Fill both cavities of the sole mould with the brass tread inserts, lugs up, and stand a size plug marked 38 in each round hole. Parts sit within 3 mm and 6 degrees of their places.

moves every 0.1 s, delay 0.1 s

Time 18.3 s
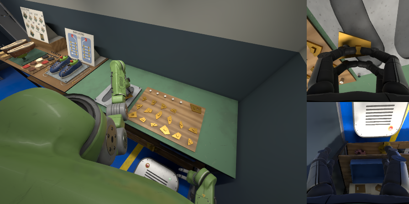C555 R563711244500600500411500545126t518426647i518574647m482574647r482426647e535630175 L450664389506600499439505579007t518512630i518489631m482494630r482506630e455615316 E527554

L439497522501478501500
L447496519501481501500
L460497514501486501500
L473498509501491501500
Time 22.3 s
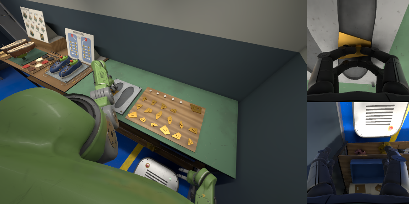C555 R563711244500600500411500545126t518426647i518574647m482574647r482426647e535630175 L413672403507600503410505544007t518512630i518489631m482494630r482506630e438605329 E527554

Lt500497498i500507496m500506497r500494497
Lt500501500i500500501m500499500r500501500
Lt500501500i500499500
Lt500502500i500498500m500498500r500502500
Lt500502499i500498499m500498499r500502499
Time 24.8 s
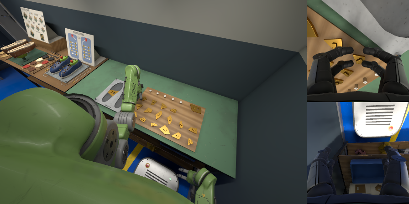C555 R563711244500600500411500545126t518426647i518574647m482574647r482426647e535630175 L477665377505600499490502600020t518518631i518483631m482482631r482518631e467621304 E527554

L560500473500529499500
L560500473500529499500
L560500473500529499500
L559500473500529499500
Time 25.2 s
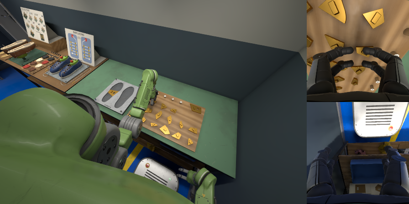C555 R563711244500600500411500545126t518426647i518574647m482574647r482426647e535630175 L503665366504600497534501594020t518518631i518483631m482482631r482518631e475621298 E527554

L558499473500529499500
L557499475500528499500
L556500476500527499500
L548499479501524499500
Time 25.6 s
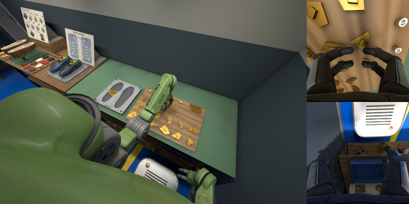C555 R562711244500600500411500545126t518426647i518574647m482574647r482426647e535630175 L528665355502600496570501571020t518518631i518483631m482482631r482518631e484620295 E527554

L539499482500520499500
L527500487500514499500
L516499493500508498500
L506499496500504498500
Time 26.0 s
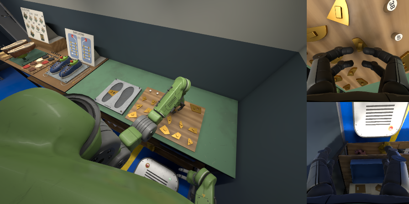C555 R562711244500600500411500545126t518426647i518574647m482574647r482426647e534630175 L543665348502600496586501550020t518518631i518483631m482482631r482518631e491618295 E527554

L501499499
hold
hold
hold
hold
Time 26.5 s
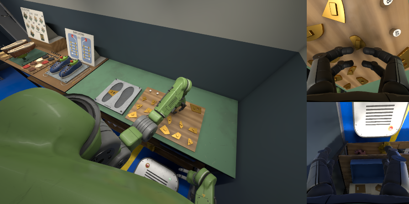C555 R562711244500600500411500545126t518426647i518574647m482574647r482426647e534630175 L545665348503600496587500549020t518518631i518483631m482482631r482518631e492618295 E527554

L498500500
L498501500
hold
hold
hold
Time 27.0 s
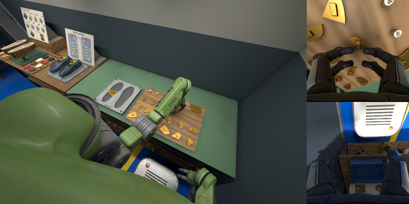C555 R562711244500600500411500545126t518426647i518574647m482574647r482426647e534630175 L544666348503600496587500549020t518518631i518483631m482482631r482518631e492619295 E527554

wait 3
L499502499500501500500
L499507499500502501500
L499512499500503501500
L499515499500503500500t500496500i500503500m500503500r500497500
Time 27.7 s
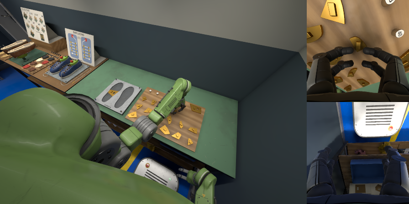C555 R562711244500600500411500545126t518426647i518574647m482574647r482426647e534630175 L544668348502600495588500547020t518518631i518483631m482482631r482518631e492619295 E527554

L499514499t500494500i500505500m500505500r500495500
L499509500i500505500m500505500r500495500
L499505500t500496500i500505500m500505500r500495500
L499503499t500502500i500501500m500505500r500495500
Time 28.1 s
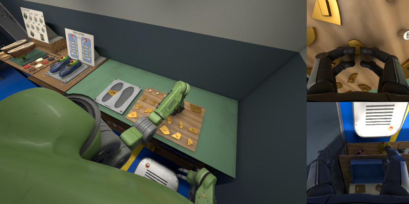C555 R562711244500600500411500545126t518426647i518574647m482574647r482426647e534630175 L544673348502600495589500545010t518513631i518487631m482487631r482513631e492621294 E527554

Lm500505500r500495500
Lm500505500r500495500
Li500499500m500505500r500495500
Lt500498499i500504498m500503498r500497498
